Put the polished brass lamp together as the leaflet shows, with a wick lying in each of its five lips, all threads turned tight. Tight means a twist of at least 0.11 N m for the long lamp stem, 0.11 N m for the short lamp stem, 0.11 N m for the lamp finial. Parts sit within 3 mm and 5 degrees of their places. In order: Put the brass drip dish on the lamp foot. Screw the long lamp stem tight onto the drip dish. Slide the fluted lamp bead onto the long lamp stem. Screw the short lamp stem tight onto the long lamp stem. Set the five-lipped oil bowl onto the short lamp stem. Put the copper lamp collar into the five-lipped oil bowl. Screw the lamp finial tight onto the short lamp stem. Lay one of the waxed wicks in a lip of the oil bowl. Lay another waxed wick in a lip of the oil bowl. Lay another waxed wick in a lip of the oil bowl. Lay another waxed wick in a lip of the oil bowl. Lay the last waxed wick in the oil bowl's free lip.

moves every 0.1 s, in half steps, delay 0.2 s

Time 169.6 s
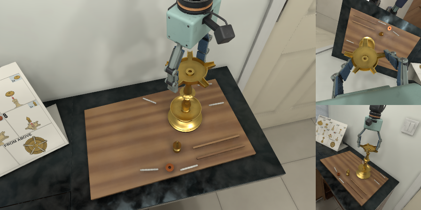C557 R514604341500600500436500423108e546518261

R500506500
R500508498
R500508498
R502508500
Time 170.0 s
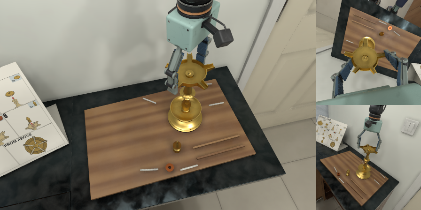C557 R514605341500600500436500423108e546518261

R502508500
R500508500
R500508500
R500508500
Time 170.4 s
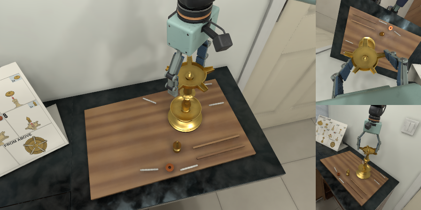C557 R514608341500600500436500423108e546518262

R500508500
R500506500
R500502500
hold
